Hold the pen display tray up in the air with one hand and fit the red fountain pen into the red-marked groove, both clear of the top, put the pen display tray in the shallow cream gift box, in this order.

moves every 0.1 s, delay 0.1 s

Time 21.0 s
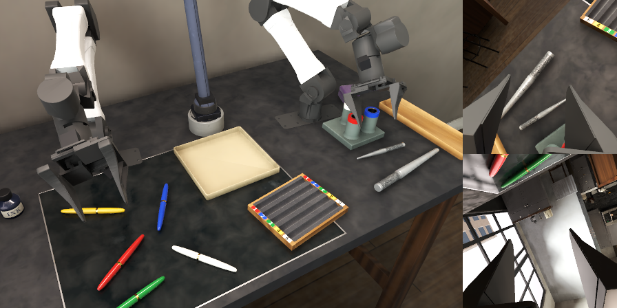C539 R446628365539536415592478533075 L582629430514577438418545536075

hold
R501499500502501499500 L497499498502503498500
R501498501506504499493 L493498496504508494495
R502499502512507498500 L488498493508515488500
R504500503516510498493 L483498490511521482494
R506505504520514498500 L478501486513526478500
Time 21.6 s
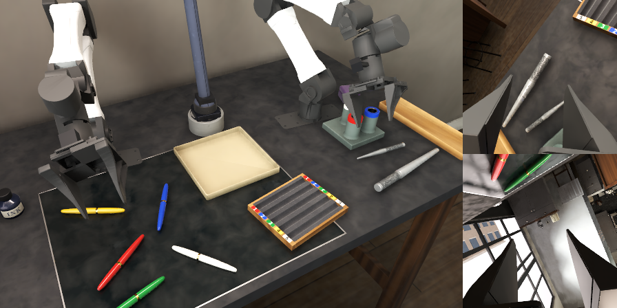C539 R447628366534546418593472523061 L578629427514581443433550554064

R507511505523517500492 L476504484514529476495
R507518506524520503500 L475507484514530474500
R507525506522522506493 L475510483513531473494
R506529506518522510500 L476513483512531473500
R505531506513521512493 L476515483511532473495
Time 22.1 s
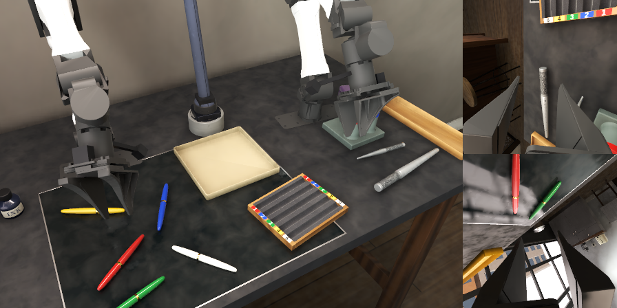C539 R450635368510572431596475487046 L567632421521585452484551584053

R504530505509519513500 L476518483511532472500
R503528504505516513493 L477519483510533471495
R502523503503512511500 L479520483509531472500
R501518502501509510500 L480520484508531473494
R501511501500506507500 L483519487507527475500
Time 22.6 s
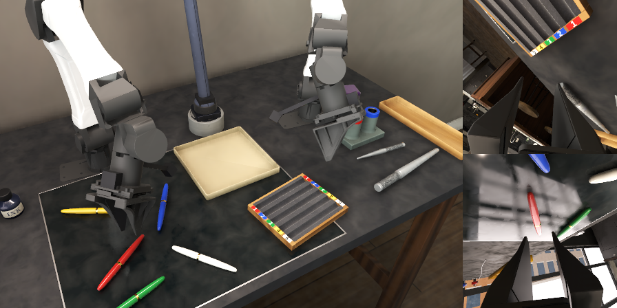C539 R452648370478578441592496461032 L557641414534582453548528583037

R500505500 L487516489505523478495
L490512491504519482500
L493509494503514486500
L496506496502509491500
L499503498501504495500
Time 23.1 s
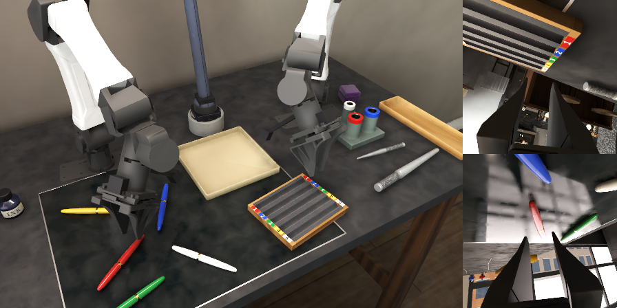C539 R452650370473577442591500458032 L551647410541575448577502563032

L500501499500502498500
hold
hold
R498502497 L503502499501501499500
R496504493500501501500 L508506498503501498500
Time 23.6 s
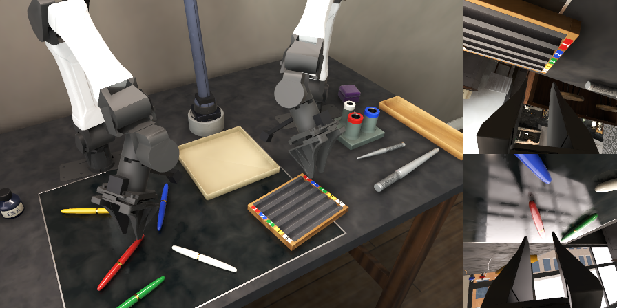C539 R452650370473577442591500458032 L551648409541574447579500561032

R495506491500502501500 L510511497505502498500
R495509491 L510514497506503498500
R497510492499502500500 L507516497505503498500
R498512494 L506517498504503498500
R498511496500501500500 L504516498
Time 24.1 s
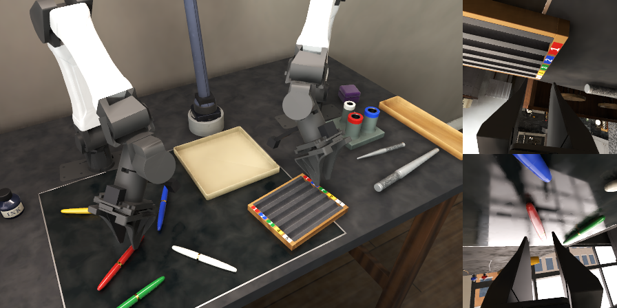C539 R450653366471576443589500455032 L555653409543577452580492559032

R499510497 L502514498
R499509498 L500512498
R500507499 L500510499
R500505500 L499507499
hold
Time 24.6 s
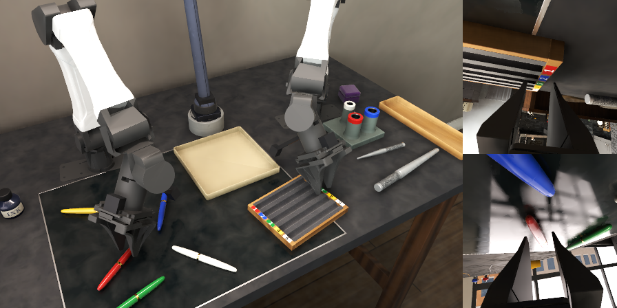C539 R450658366470576443589500454032 L556658408543577452581491558032

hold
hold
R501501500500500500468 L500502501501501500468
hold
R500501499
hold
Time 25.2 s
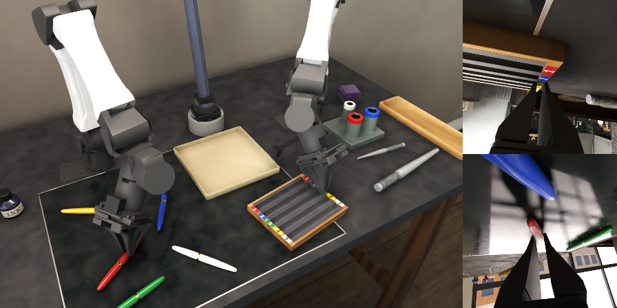C539 R450658366470576443589501454012 L556658408543576452581491558009

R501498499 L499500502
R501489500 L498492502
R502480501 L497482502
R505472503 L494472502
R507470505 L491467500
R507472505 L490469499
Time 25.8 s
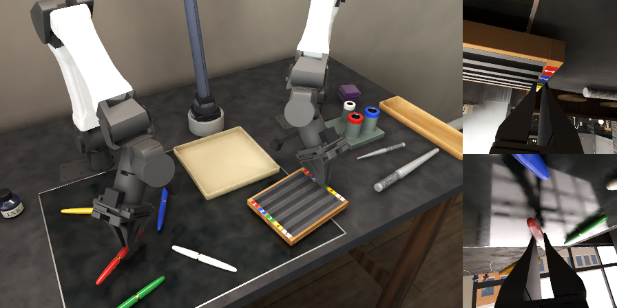C539 R451652366470577443589500454011 L556654409543578454582489557009

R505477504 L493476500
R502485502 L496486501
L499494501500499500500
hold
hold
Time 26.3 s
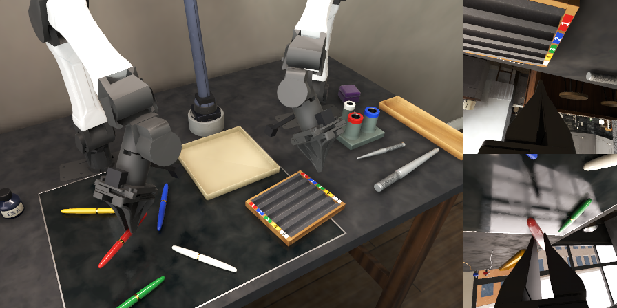C539 R453643368471577443589501455011 L553644409542577452582491557000

R500500500500500500500 L500500500500500500500
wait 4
L503506501500500500532
L505512502
L505517502
L504518501
L503519501
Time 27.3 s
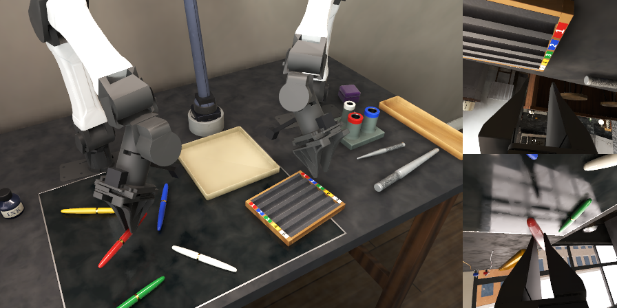C539 R453643368471577443589501455011 L554648410542577453581491557032

L503519501
L502518501
L501516500
L500513500
L499510499
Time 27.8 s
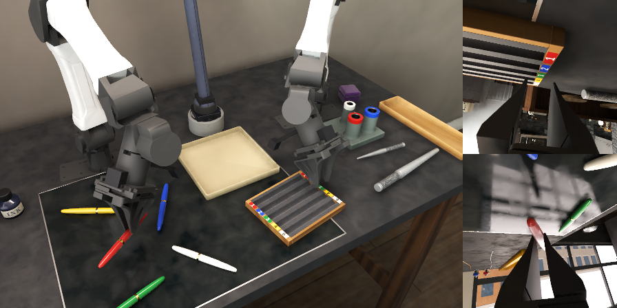C539 R453643368471577443589501455011 L556657411542577452581491557032

L499506500
hold
L500502500
hold
L499502500500500501468
hold
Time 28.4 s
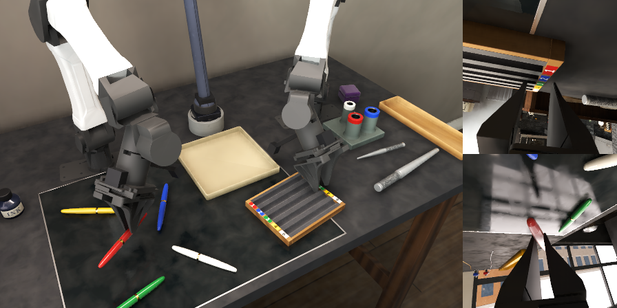C539 R453643368471577443589501455011 L555658410542577452581491557025

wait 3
L500501501
L500500501
L499493501
L498486501
L496480501
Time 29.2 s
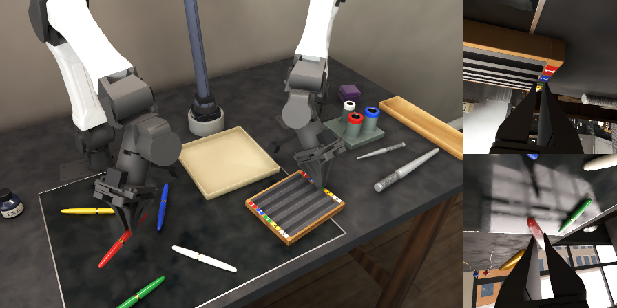C539 R453643368471577443589501455011 L556657411542577453581491557009

L495478499
L493479498
L493482497
L493484497497499501500
L494486496
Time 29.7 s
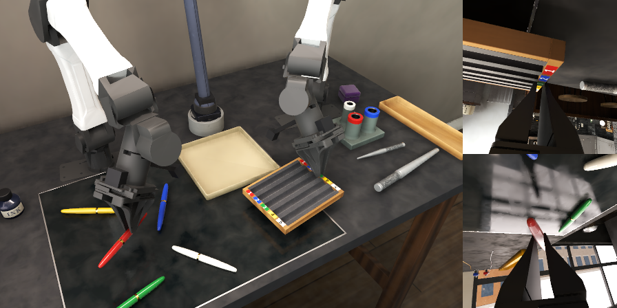C539 R453643368471577443589501455011 L554649412542578454582489556009

L496490496
hold
hold
hold
R502494506500494500500 L497495493496501501500
R504489512500488500500 L494494491496503501500
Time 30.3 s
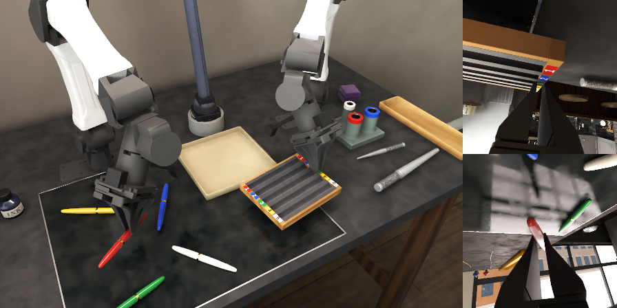C539 R453643368471577443589501455011 L552647413541579454582489556009

R508485519500480500500 L490493489496506502500
R511484524501475500500 L487493489496508502500
R514484527501471500500 L485493488496510503500
R515486528501470500500 L485492487496512503500
R516488528501469500500 L484492486496513503500
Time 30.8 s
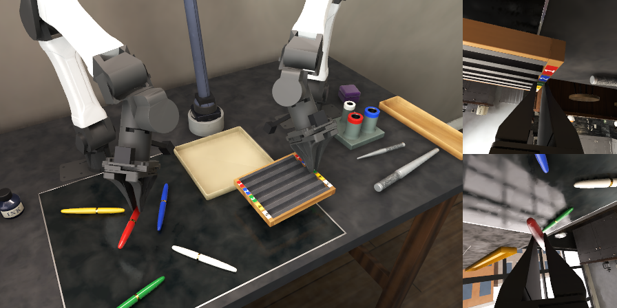C539 R457637377490577438599501485011 L549646411536579450588490547009

R517490529500469500500 L483491485496515503500
R518491529500469500500 L483491486496515504500
R519492529500469500500 L483491486496515504500
R521493528501469500500 L483491486495515504500
R521494528501469500500 L483491486495515504500
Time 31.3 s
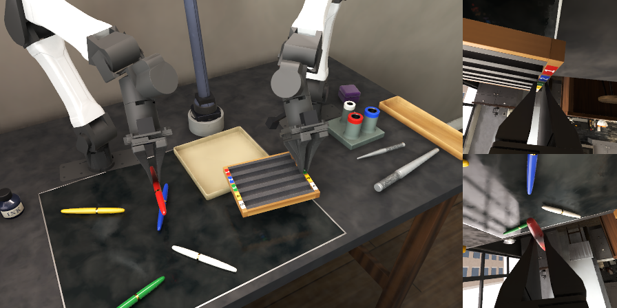C539 R464632391520578441594501534011 L543644408521580443597493525009

R522494528501469500500 L483491487495514504500
R523495528500468499500 L484491489496514504500
R526495527500468499500 L485491488496512504500
R528495527500469499500 L484491488496511504500
R530496528500469499500 L486491488496509503500
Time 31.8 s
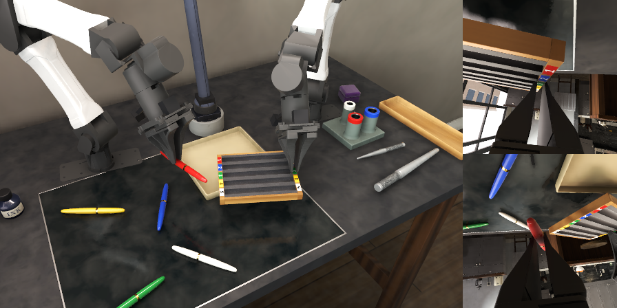C539 R474630404546579460565501576011 L537643405505579439600496502009

R533497528500469499500 L487492489496508503500
R538498527501469499500 L488492489496506503500
R542498525501471499500 L489493490497505503500
R545500520500478499500 L491494491
R545501514500488499500 L493495493497502503500
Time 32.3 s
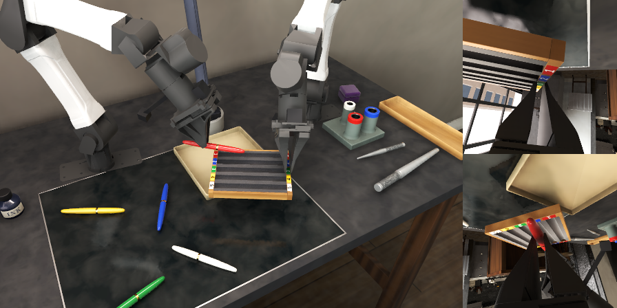C539 R491630418559580490518499598011 L533641403496579439599497490009

R540502507500495499500
R532501503 L495495494
R520501500
hold
hold
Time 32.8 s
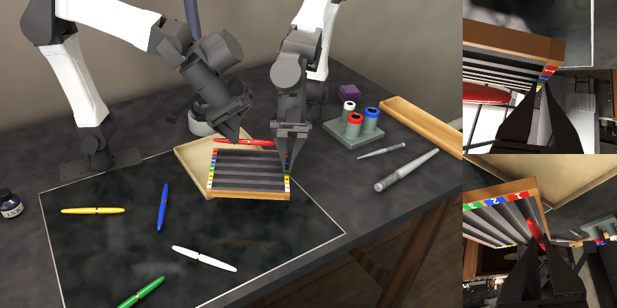C539 R505631421560580494511499599011 L533641403495579439599497489009

hold
R504501497500500500500
R506504495500500501500
R507507495500500502500
R506508495
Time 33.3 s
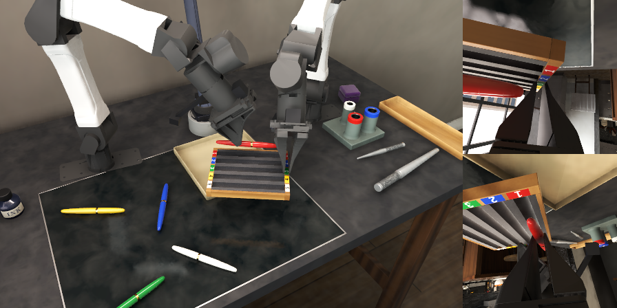C539 R506632420559581494511499599011 L533641403495579439599497489009

R505508496501500500500
R504509497
R502508499
R501507500
hold
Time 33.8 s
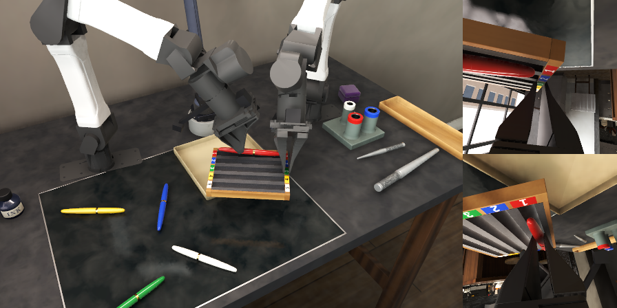C539 R507636418558582494512499599011 L533641403495579439599497489009

R502502500
hold
hold
R502500500500499500510
R502500500500499500508
hold
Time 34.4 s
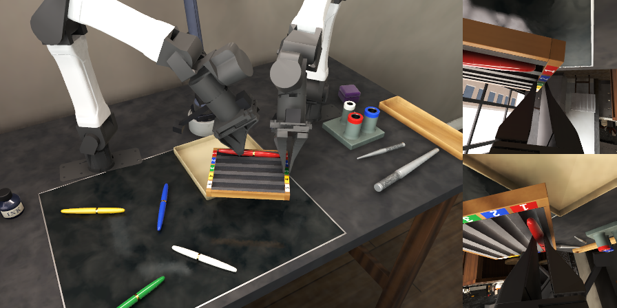C539 R507637419557582495511499599018 L533641403495579439599497489009

hold
R500498500
R498492500
R494485501500500500500
R486481502
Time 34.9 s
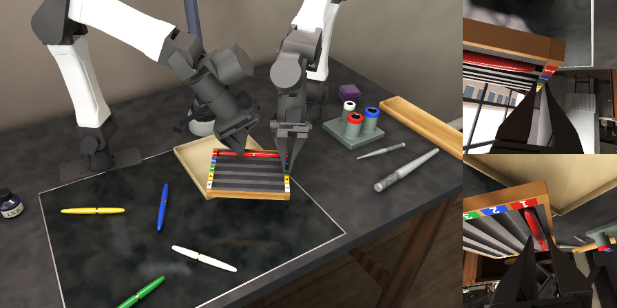C539 R507636418558582495511499599019 L533641403495579439599497489009

R478481503500500500511
R474482503
R475485502
R483491501
hold
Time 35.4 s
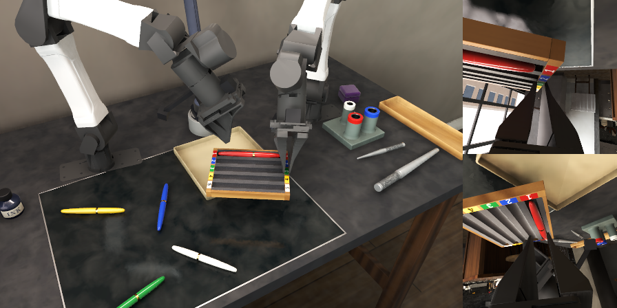C539 R498627419558581494511499599019 L533641403495579439599497489009

hold
hold
hold
hold
R489500498500501501500 L490495497497504503500
R480498494500503501511 L485496500497508503500
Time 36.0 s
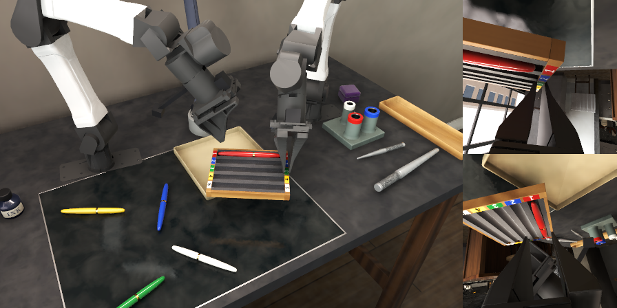C539 R497626419558581494512499599030 L533641403495579439599497489009

R469497490501507500500 L481496503497513504500
R462496486501510500511 L478497504497516504500
R456496484500512500500 L476497506497519504500
R454495484500513501511 L475498507497520505500
R457496486501512501500 L475499507498520505500
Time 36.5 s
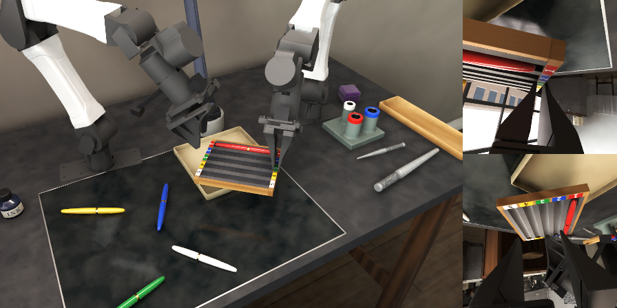C539 R481624412557581485526499597062 L526642408480579442594499465009

R463497488501510501512 L476500507498520505500
R471498491501507500500 L476500507497521505500
R478498493500505500500 L476500507497521505500
R486499497 L476501507498521505500
L476502508498521505500
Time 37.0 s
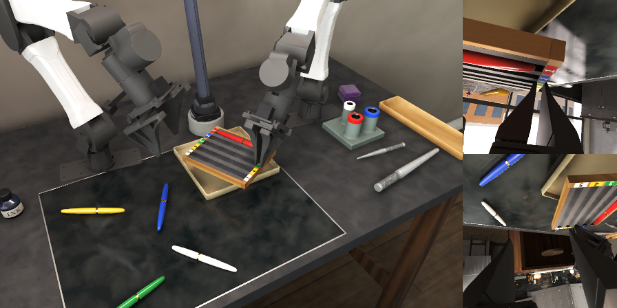C539 R468623407554581478539499592075 L518644412461578452580502439009

L477503508498520505500
L478503507499519505500
L480504506499518504500
L481504505499515504500
L483503504499512504500
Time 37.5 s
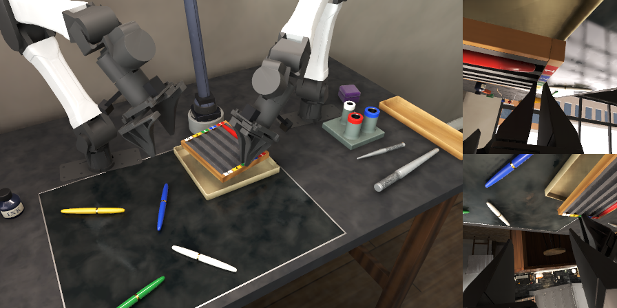C539 R466623407554581477540499592075 L510647417446578467557504418009

L486501503499510505500
L489499501
L492498500
L494497499499501503500
hold
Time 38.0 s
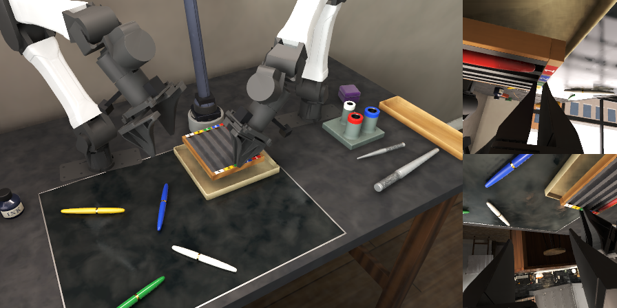C539 R466623407554581477540499592075 L506649419441577474546505411009

L495498499
L497502499499502503500
L499507499499502502500
L498510499
L497510499
L496509498
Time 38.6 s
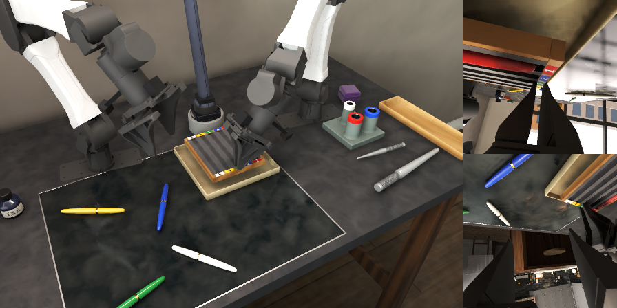C539 R466623407554581477540499592075 L507652420441577474545504411009

L496507499
L496505498
L496503499
L495501499
hold
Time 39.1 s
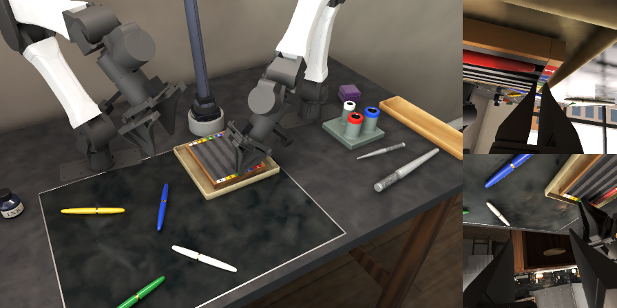C539 R466623407554581477540499592075 L508657419442577474545504411009

L495498499500501503500
L496498499
hold
L496497498500501502510
L496497499500501502508
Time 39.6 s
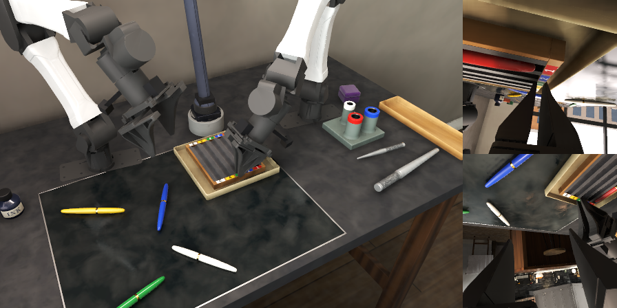C539 R466623407554581477540499592075 L507657419441577474544504410009

L496498499
hold
L497497500500500502500
L498490500
L500481499
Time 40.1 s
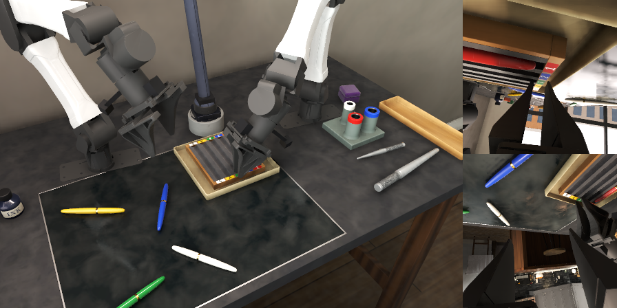C539 R466623407554581477540499592075 L507657419440576474544504410017

L505470498
L512464496500501501518
L520462493
L526466491500501500538
L527470491
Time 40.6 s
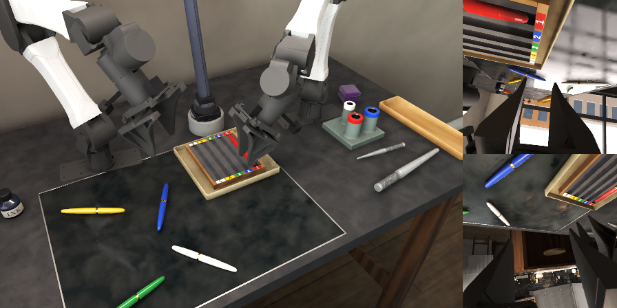C539 R466623407554581477540499592075 L512642417439575474544504410046

L524474492501500500520
L519479493
L513483495
L507490498500501501500
hold
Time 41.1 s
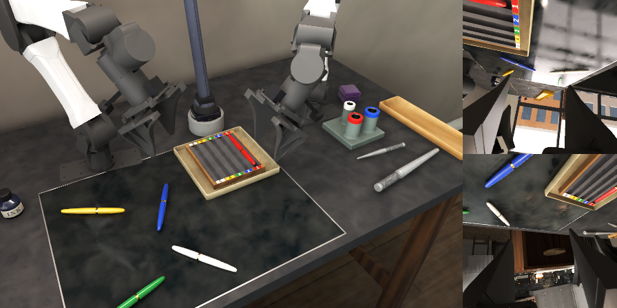C539 R466623407554581477540499592075 L522632413440575474544505411075

hold
hold
hold
hold
hold
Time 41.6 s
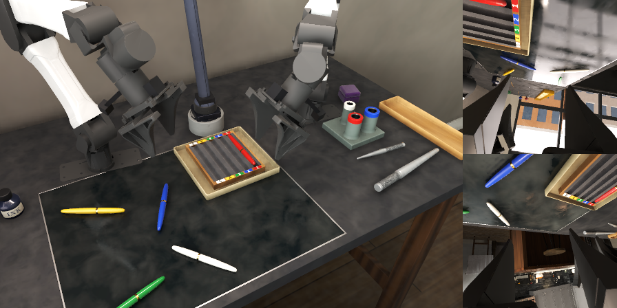C539 R466623407554581477540499592075 L522632413440575474544505410075

hold
hold
hold
hold
hold
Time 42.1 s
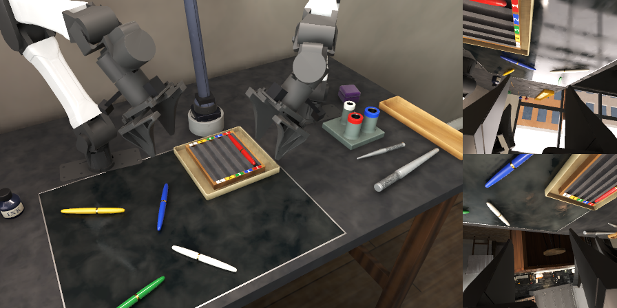C539 R466623407554581477540499592075 L522632413440575474544505410075

done
